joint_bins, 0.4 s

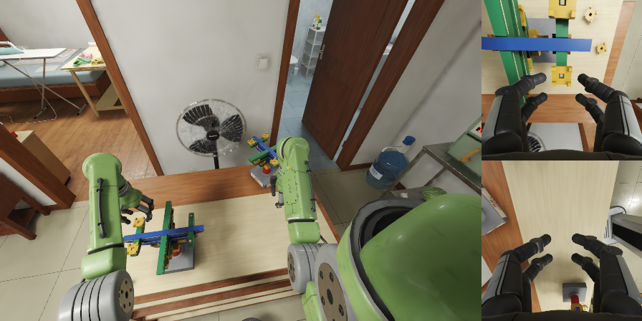R joints 25 -26 86 52 121 148 -69, 434 -359 1050, 0 1 -100, -96 27 0, 32, tips 19 -24 147, 18 24 147, -18 24 147, -18 -24 147. L joints -6 10 61 41 58 -144 -44, 579 147 1063, 1 -1 -100, 29 96 0, 48, tips 19 32 147, 18 -32 147, -18 -32 147, -18 32 147. Torso joints 836. Base. Head -25 45. Camera 108 -35 1686, 64 -30 -70, -42 -91 0

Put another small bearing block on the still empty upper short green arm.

128 128 128 128 128 128 128 64 128 128 128 128 128 128 128 128 128 128 128 128 140 134 138 117 136 118 132 101 128 127 128 128 128 128 128 129 127 128 128 128 128 128 128 128 128 128
